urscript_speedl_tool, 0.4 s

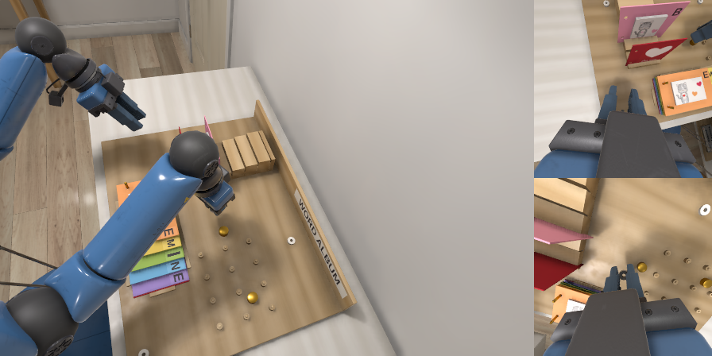R -26 618 340, 13 98 16, 77 0 -64, 16. L -223 568 521, 58 82 0, 0 0 -100, 24. Base. Camera 692, 12 82 56, 99 -14 0

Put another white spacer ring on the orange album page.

speedl(in_tool([-0.033, -0.219, -0.046, 0.00, 0.00, 0.00]), a=5) # right
rq_move(255) # right
speedl(in_tool([0.000, 0.000, 0.000, 0.00, 0.00, 0.00]), a=5) # left
rq_move(190) # left
set_base([0.000, 0.000, 0.000])
